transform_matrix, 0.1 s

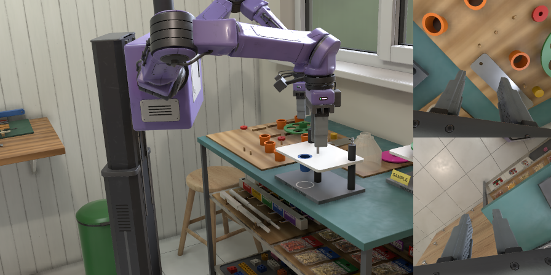R 455 -355 266, 0 0 -100, -6 100 0, 32. L 474 296 154, 1 -1 -100, 34 94 -1, 48. Base. Camera 324 -1486 634, -11 95 -30, 99 10 -7
right matrix: -0.998 -0.064 -0.001 0.455 -0.064 0.998 -0.004 -0.355 0.001 -0.004 -1.000 0.266; gripper: 0.032
left matrix: -0.940 0.341 0.005 0.474 0.341 0.940 -0.009 0.296 -0.008 -0.006 -1.000 0.154; gripper: 0.048
base: 0.000 0.000 0.000

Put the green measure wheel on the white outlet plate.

right matrix: -0.998 -0.064 -0.002 0.455 -0.064 0.998 -0.005 -0.355 0.002 -0.005 -1.000 0.266
left matrix: -0.940 0.341 0.005 0.480 0.341 0.940 -0.003 0.361 -0.006 -0.001 -1.000 0.134
